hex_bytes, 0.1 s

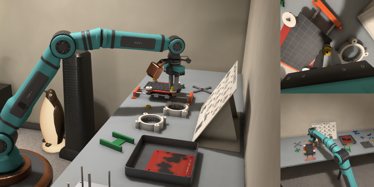R 184 595 1688, 1 100 -1, 64 -1 -77, 24. Base. Camera 687, 1 35 94, 100 -2 0

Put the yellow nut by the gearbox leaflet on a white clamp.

8028037FB80180187BD52800800800
